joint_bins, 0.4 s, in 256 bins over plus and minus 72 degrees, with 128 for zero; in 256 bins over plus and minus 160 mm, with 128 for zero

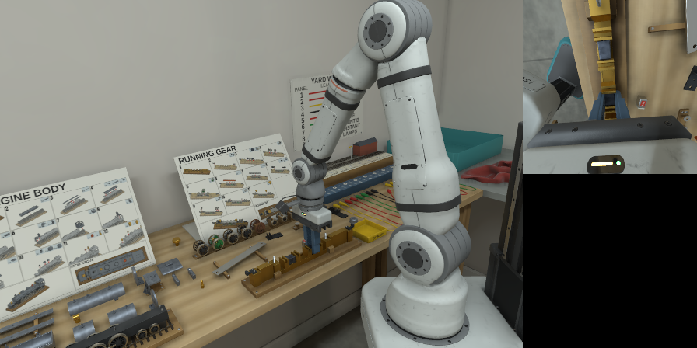R joints 45 8 142 0 30 -84, 277 -220 903, 0 0 -100, 63 -78 0, 17. Torso joints 466. Base. Camera 289 590 1403, 13 -94 -33, -99 -11 -9

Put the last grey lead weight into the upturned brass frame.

128 128 128 128 128 128 73 128 128 128 128
